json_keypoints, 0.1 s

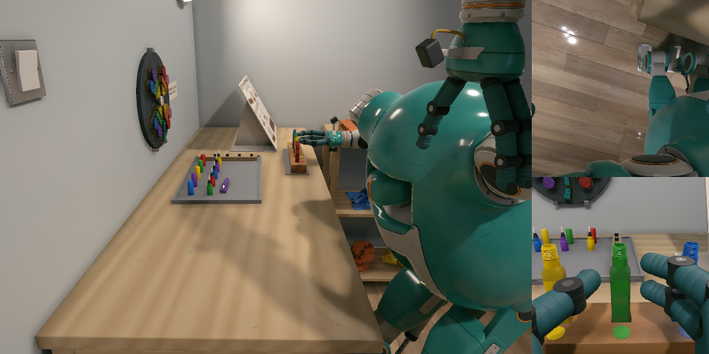R 121 -620 88, 96 -26 -1, -26 -96 4, 29, tips 0 -24 145, 12 23 147, -12 23 146. L 242 285 309, 0 0 -100, 0 -100 0, 126, tips 0 75 145, 12 -74 147, -12 -74 147. Base. Camera 580 645 441, -23 -91 -35, -97 25 0
{"right": {"points": [5.4, -588.6, 89.1, 127.7, -596.4, 87.1, 114.7, -643.9, 88.9], "thumb": [0.0, -23.5, 145.3], "index": [11.5, 23.0, 146.7], "middle": [-11.5, 22.6, 146.5]}, "left": {"points": [242.2, 285.0, 429.1, 242.2, 211.9, 309.1, 242.4, 358.0, 309.1], "thumb": [0.0, 75.1, 145.4], "index": [11.5, -74.0, 146.6], "middle": [-11.5, -74.0, 146.6]}, "base": [0.0, 0.0, 0.000]}

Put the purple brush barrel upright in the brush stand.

{"right": {"points": [-1.2, -586.8, 92.9, 121.0, -594.5, 90.9, 108.1, -642.0, 92.7], "thumb": [0.0, -22.9, 145.5], "index": [11.5, 22.4, 147.0], "middle": [-11.5, 22.5, 146.4]}, "left": {"points": [242.1, 284.8, 429.4, 242.2, 211.7, 309.4, 242.3, 357.8, 309.4]}, "base": [-0.1, -0.1, 0.000]}
